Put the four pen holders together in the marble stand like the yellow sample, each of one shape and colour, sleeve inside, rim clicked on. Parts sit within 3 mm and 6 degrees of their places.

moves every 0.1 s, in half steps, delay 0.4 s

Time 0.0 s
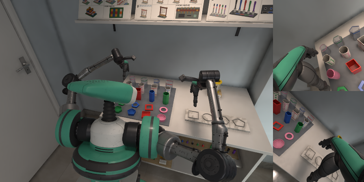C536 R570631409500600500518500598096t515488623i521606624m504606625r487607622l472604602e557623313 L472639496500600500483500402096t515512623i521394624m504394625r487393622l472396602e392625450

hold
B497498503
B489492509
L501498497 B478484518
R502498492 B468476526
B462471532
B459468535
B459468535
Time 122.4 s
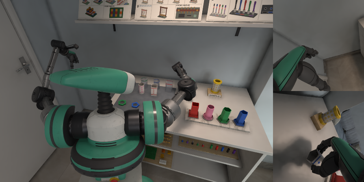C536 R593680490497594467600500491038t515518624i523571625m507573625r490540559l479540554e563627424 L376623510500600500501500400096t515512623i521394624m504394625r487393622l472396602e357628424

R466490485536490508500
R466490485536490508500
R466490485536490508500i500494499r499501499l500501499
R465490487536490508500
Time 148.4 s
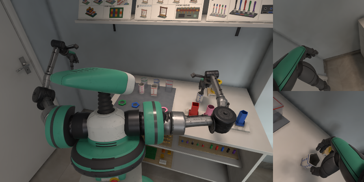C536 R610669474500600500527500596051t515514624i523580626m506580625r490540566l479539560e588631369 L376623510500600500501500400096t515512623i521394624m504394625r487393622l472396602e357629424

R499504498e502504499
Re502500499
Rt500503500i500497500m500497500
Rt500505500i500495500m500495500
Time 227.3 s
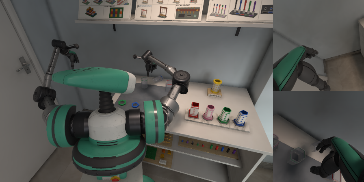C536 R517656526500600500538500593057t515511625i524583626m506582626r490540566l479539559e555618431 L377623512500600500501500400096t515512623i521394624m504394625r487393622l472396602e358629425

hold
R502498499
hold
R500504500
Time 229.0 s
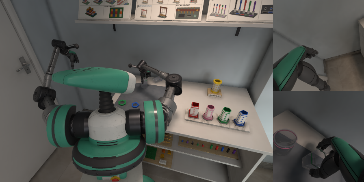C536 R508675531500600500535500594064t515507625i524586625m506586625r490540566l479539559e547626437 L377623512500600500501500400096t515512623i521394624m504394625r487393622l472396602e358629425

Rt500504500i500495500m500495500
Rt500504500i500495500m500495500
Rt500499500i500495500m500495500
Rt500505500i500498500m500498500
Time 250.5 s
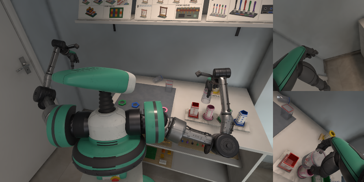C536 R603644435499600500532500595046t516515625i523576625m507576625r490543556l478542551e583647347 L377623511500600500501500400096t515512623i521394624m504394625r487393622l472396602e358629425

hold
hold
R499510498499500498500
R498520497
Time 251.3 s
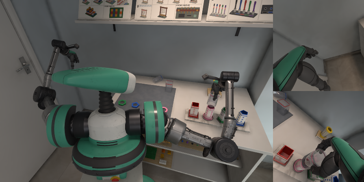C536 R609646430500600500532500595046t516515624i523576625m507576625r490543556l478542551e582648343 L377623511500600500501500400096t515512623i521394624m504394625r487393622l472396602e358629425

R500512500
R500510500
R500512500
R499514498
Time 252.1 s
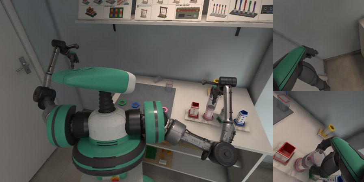C536 R609653429501600501532499595046t516515624i523576625m507576625r490543556l478542551e580650340 L377623511500600500501500400096t515512623i521394624m504394625r487393622l472396602e358629425

R500502500e500506503
R500520500e495512496
R500540500e490514490
R502558499e485516484
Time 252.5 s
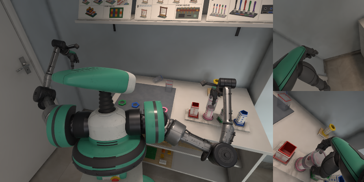C536 R608654429501600501532499595046t514515624i524576625m507576625r490543556l478542551e579651339 L377623511500600500501500400096t515512623i521394624m504394625r487393622l472396602e358629425

R502562499
R499552498
R499536498t502523496m499488496
R500524500
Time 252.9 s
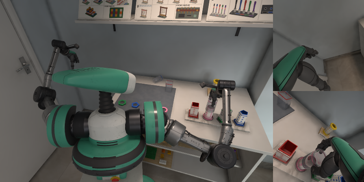C536 R608659429501600500532499595046t514515624i524576625m507576625r490543556l478542551e578653338 L377623512500600500501500400096t515512623i521394624m504394625r487393622l472396602e358629425

R500518500t502517498i499492499m500491498
R500510500t500506500i500497500m500497500
Rt499500500i500501500m501501500
Rt500499500i500502500m500502500
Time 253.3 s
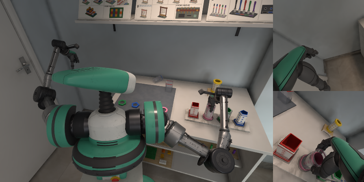C536 R609670429501600501532499595046t514515624i524576625m507576625r490543556l478542551e575655334 L377623511500600500501500400096t515512623i521394624m504394625r487393622l472396602e358629425

Rt500499500i500502500m500502500
Rt500498500i500502500m500502500
Rt500495500i500505500m500505500r500499501l500499501
Ri500506500m500506500r500498504
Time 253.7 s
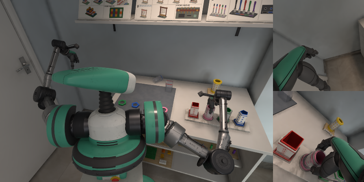C536 R609672429501600501532499595048t514514625i524576626m506577625r490543556l478542551e575655333 L377623511500600500501500400096t515512623i521394624m504394625r487393622l472396602e358629425

Rt501497500r500499503l501498505
Rt501500500m500502500r500499507l501499504
R499496498r500499505l501498504
R499478498r500500504l500499505
R500458500r500500502e511494514
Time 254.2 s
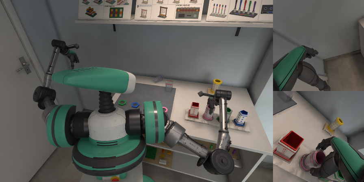C536 R609672429501600501532499595058t514509625i524582625m507583625r490542557l478541551e575655333 L377623511500600500501500400096t515512623i521394624m504394625r487393622l472396602e358629425

R498444504r500500502e517488522
R493442510e519484526
R476454535e525478536
R461472562e529472546
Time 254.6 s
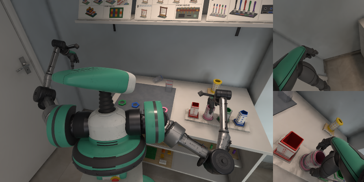C536 R608671429501600501532499595060t515509625i524584625m506585625r490540564l479539557e575655334 L377623511500600500501500400096t515512623i521394624m504394625r487393622l472396602e358629425

R448488584e532466556
R443496593t500498500i500503500m500502500e531466564
R438500597e528464567
R439502596t500498500i500502500m500502500e524460572
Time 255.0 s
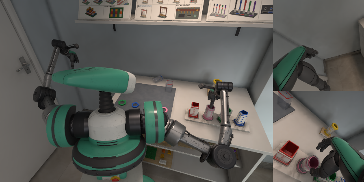C536 R607660433501600501532499595060t515509625i524584625m506585625r490540566l478539559e579652339 L377623511500600500501500400096t515512623i521394624m504394625r487393622l472396602e358629425

R439504596501502502500
R438506597
R439504598
R438504597
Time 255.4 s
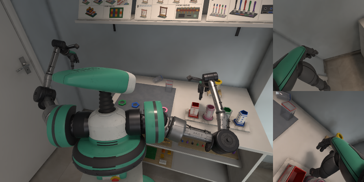C536 R595658452501600500532500595063t515508625i524586625m507586625r490540566l478539559e586645352 L377623512500600500501500400096t515512623i521394624m504394625r487393622l472396602e358629425

R439504596
R439504596500502500500
R441504597
R439504596e471462594
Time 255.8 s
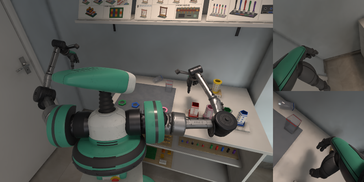C536 R583659472501600500533500594064t515507625i524587625m507587625r490540566l478539559e589635369 L377623512500600500501500400096t515512623i521394624m504394625r487393622l472396602e358629425

R443506593501500502500e462464589
R447508585
R461514564
R476518541
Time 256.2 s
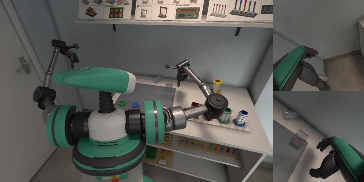C536 R571660493501600499534501594064t515507625i524587625m507587625r490540566l478539559e586626390 L377623511500600500501500400096t515512623i521394624m504394625r487393622l472396602e358629425

R490512517
hold
hold
R502498499
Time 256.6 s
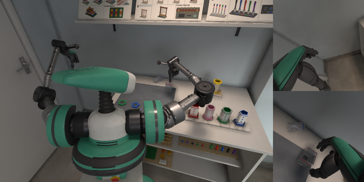C536 R560662511500600499534501594064t515507625i524587625m507587625r490540566l478539559e578621407 L377623512500600500501500400096t515512623i521394624m504394625r487393622l472396602e358629425

hold
hold
R502498499
hold
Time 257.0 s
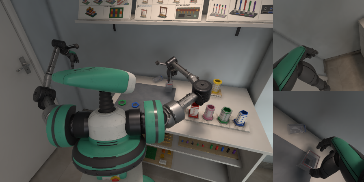C536 R559663513500600500534500594064t515507625i524587625m507587625r490540566l478539559e577621409 L377623511500600500501500400096t515512623i521394624m504394625r487393622l472396602e358629425

R502498499
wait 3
R501514502500502500500
R501530504
R500542503
R498544501
R500540500
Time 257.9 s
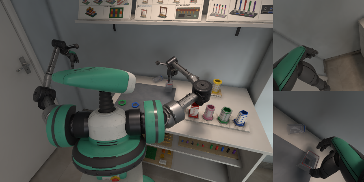C536 R559663513500600500534500594064t515507625i524587625m507587625r490540566l478539559e577621409 L377623512500600500501500400096t515512623i521394624m504394625r487393622l472396602e358629425

R500534497
R500518497
R500506500
hold
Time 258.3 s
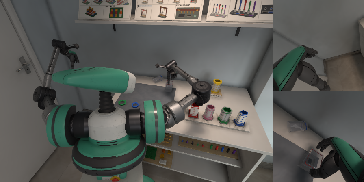C536 R559671514500600499535500594064t515507625i524587625m507587625r490540566l478539559e577623410 L377623512500600500501500400096t515512623i521394624m504394625r487393622l472396602e358629425

Rt500502500i500498500m500497500
Rt500504500i500495500m500495500
Rm500495500
Rt500504500i500495500m500495500
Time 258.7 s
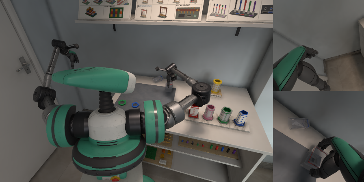C536 R559676514500600500535500594064t515507625i524587625m507587625r490540566l478539559e577624410 L377623511500600500501500400096t515512623i521394624m504394625r487393622l472396602e358629425

Rt500504500i500495500m500495500
Rt500504500i500495500m500495500
Rt500504500i500495500m500495500
Rt500499500i500499500m500499500
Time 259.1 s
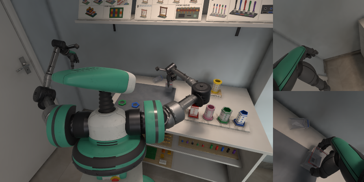C536 R559676514500600500535500594056t515511625i524582625m507582625r490540566l478539559e577624410 L377623512500600500501500400096t515512623i521394624m504394625r487393622l472396602e358629425

Rt500508499i500497499m500497499r500500499l501501499
Rt501517498i499493499m500493498r500500497l501501497
Rt501524496i499490498m499490497
Rt501522496r500500497
Rt501523496i499488498m499488497r500500497l501500498
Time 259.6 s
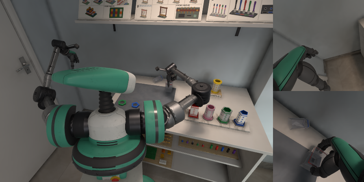C536 R559676514500600500535500594050t515512625i524578626m507578626r490540566l478539559e577624410 L377623512500600500501500400096t515512623i521394624m504394625r487393622l472396602e358629425

R500488497m500488497l501501498
R501478494t502522496r500500497l500500498
R507476480l500500498e512490479
R514480462r500501497l500500498
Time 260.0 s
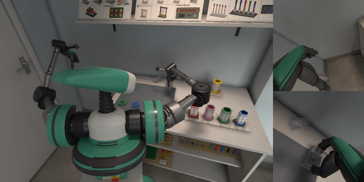C536 R559676514500600500535500594048t515515624i524577625m506577625r490540562l479540557e577624410 L377623512500600500501500400096t515512623i521394624m504394625r487393622l472396602e358629425

R522486446
R526492438r500501498l500501498
R527496432500498500500
R527496432r500501498
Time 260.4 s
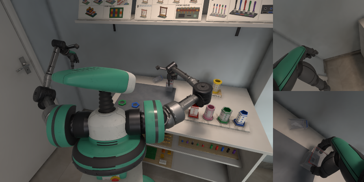C536 R560672511500600500535500594047t515514624i524577625m506577625r490540559l479540554e578623408 L377623512500600500501500400096t515512623i521394624m504394625r487393622l472396602e358629425

R527496432
R527494432
R525488434
R525482434500498500500
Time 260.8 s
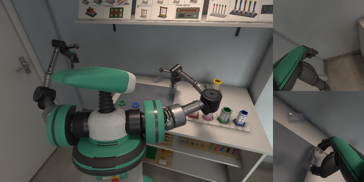C536 R564671500500600500535500594047t515514624i524577625m506577625r490541557l478541552e584626396 L377623512500600500501500400096t515512623i521394624m504394625r487393622l472396602e358629425

R525474436
R524468439
R521460444e501520454
R520456447e497522462
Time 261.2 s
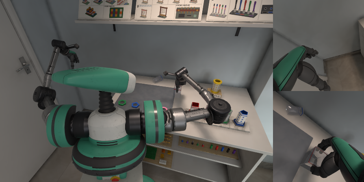C536 R570669484500600501534499594047t515514624i524577625m506577625r490542556l478541551e588630382 L377623512500600500501500400096t515512623i521394624m504394625r487393622l472396602e358629425

R520452450e498522467
R520450450
R520450450
R520452450497498500500
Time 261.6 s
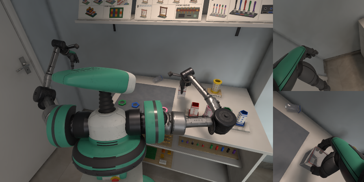C536 R575662471500600501534499594047t515514624i524577625m506577625r490542556l478541551e589634369 L377623511500600500501500400096t515512623i521394624m504394625r487393622l472396602e358629425

R519454448
R521458444
R523468440
R524480439e490530467
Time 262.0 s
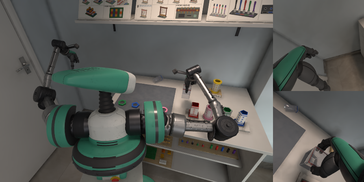C536 R579652460500600501533499594047t515514624i524577625m506577625r490542556l478541551e588638362 L377623511500600500501500400096t515512623i521394624m504394625r487393622l472396602e358629425

R524492439
R522502446
R516506458
R510504473
